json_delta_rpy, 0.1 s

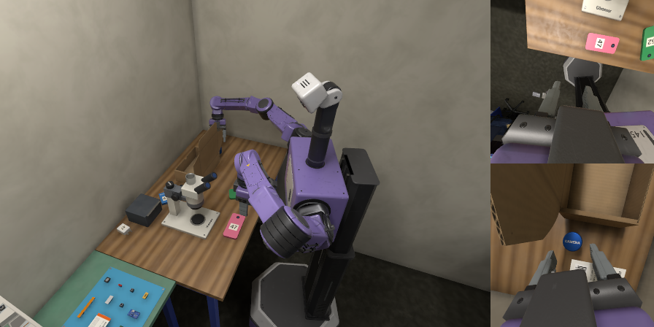R 497 -592 100, -3 34 -94, 100 6 -1, 66. L 290 101 287, 1 0 -100, -28 -96 0, 45. Base. Camera 262 822 1084, 4 -77 -63, -100 -6 2

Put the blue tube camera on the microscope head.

{"right": {"position": {"x": 0.1, "y": 0.2, "z": -1.5}}}
